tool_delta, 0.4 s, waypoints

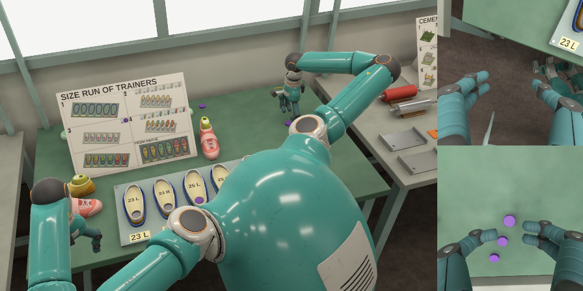R 249 973 1230, 1 100 0, -27 0 96, 36, tips 0 -27 129, 12 26 131, -12 26 130. L -365 868 554, -1 100 1, 85 0 52, 72, tips 0 45 146, 12 -44 147, -12 -44 146. Base. Camera 1015, -1 67 74, 100 2 0

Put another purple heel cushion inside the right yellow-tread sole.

R503498536500500501499t500500500i500499500m500500500 L500500500500500500501t500500500i500499500m500500500 B500500500
